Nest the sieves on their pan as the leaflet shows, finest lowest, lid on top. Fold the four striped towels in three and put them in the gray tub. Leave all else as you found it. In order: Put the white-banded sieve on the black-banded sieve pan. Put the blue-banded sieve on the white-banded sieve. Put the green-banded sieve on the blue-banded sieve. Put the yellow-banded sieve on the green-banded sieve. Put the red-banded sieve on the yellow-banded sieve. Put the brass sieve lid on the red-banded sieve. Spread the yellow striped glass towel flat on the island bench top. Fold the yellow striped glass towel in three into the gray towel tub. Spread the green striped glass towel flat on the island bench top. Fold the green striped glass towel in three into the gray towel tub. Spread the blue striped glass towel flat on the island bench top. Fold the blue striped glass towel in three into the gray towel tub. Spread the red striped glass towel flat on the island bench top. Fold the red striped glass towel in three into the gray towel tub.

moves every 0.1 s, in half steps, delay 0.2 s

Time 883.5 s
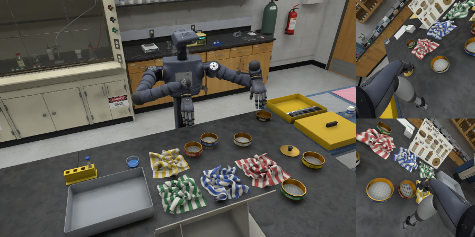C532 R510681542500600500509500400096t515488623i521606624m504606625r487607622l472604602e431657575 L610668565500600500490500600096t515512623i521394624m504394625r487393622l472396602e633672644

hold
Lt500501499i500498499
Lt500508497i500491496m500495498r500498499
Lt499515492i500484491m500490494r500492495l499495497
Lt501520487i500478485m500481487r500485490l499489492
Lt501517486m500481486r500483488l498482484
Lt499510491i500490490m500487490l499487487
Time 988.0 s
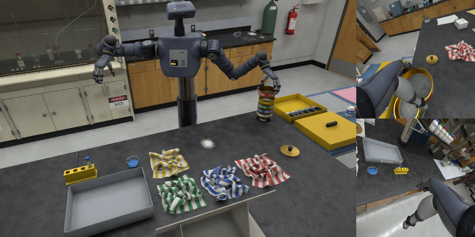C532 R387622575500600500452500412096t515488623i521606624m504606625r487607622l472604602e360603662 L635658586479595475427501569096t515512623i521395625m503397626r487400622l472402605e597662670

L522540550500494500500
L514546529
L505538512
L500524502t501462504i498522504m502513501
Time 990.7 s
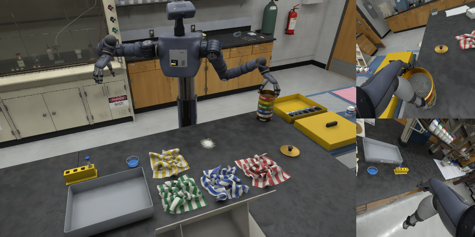C532 R387622575500600500452500412096t515488623i521606624m504606625r487607622l472604602e360603662 L643673602481595476424501565096t516513623i520394624m504396626r487400622l472402605e583666677

Lt500502499i500494497m500495498r500496500l500495498
Lt500507496i500490494m500490495r500488495l500490494
Lt502511493i500485489m500488493l500489493
Lt498508495i500490492r500490495
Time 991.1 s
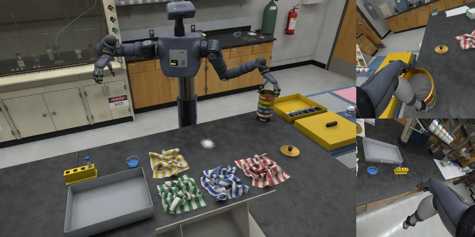C532 R387622575500600500452500412096t515488623i521606624m504606625r487607622l472604602e360603662 L643673602481595475424502565096t516516621i521393624m504392625r487396622l472398603e583666677

Lt499503497i500495496m500495496r500492495
Li500500501l500496497
Ll500496497
Ll499496496
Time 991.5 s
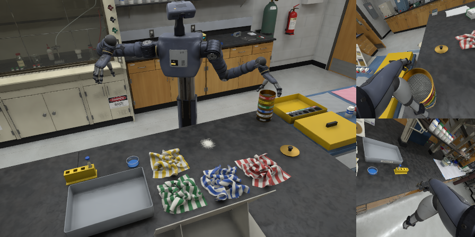C532 R387622575500600500452500412096t515488623i521606624m504606625r487607622l472604602e360603662 L643673602481595476424501565096t515525616i521381615m504382618r487383615l473390598e583666677

Ll499496497
hold
hold
R500496500 L500494500
R500482500e500482500 L500482500e500484500
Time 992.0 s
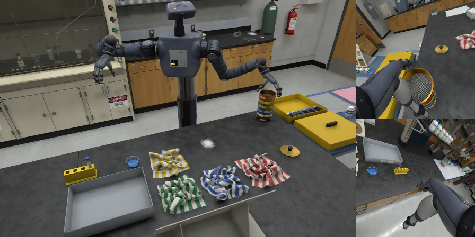C532 R387622575500600500452500412096t515488623i521606624m504606625r487607622l472604602e360603662 L643673602481595476424501565096t515525615i521382617m504381618r487381614l472385595e583666677

R500464500e500464502 L500466500e500466500
R500456500e500456500 L500456502e500458500
R500456500e500460498 L500456502e502458500
R500462500e500462500 L500462500e500460500
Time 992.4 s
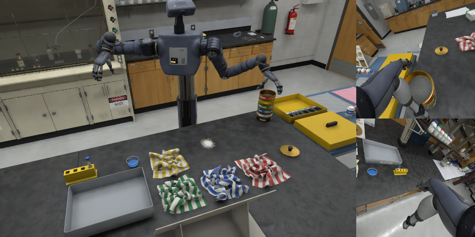C532 R387616575500600500452500412096t515488623i521606624m504606625r487607622l472604602e360599662 L643667602481595476424501565096t515525615i521382617m504381618r487381614l472385594e583662677

R500476500e500468504 L500476500e496468500
L500492500
hold
hold
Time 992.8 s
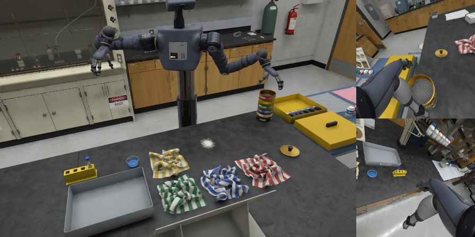C532 R387609575500600500452500412096t515488623i521606624m504606625r487607622l472604602e360591662 L643660602481595476424501565096t515525615i521382617m504381618r487381614l472385594e583654677

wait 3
Lt500498502i500502502m500501501
Lt501494504i500507505m500505503r500503502l500501501
Lt500490507i500511507m500509506r500507505l500504503
Lt500490506i500510506m500510507r500510507l500508506
